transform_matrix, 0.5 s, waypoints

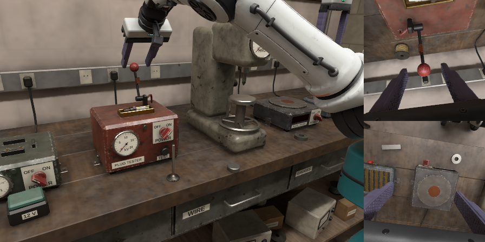R 526 -363 1276, 0 0 -100, 0 100 0, 128. L 661 419 1209, 70 0 -71, 0 100 0, 70. Camera -149 705 1332, 81 -46 -36, -49 -87 3
right matrix: -1.000 0.000 0.001 0.526 0.000 1.000 0.000 -0.363 -0.001 0.000 -1.000 1.276; gripper: 0.128
left matrix: -0.710 -0.003 0.704 0.661 -0.005 1.000 -0.001 0.419 -0.704 -0.004 -0.710 1.209; gripper: 0.070

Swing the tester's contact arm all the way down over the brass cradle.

right matrix: -1.000 0.000 0.000 0.526 0.000 1.000 0.000 -0.363 0.000 0.000 -1.000 1.276
left matrix: -0.709 -0.003 0.705 0.690 -0.004 1.000 0.000 0.417 -0.705 -0.003 -0.709 1.186; gripper: 0.038
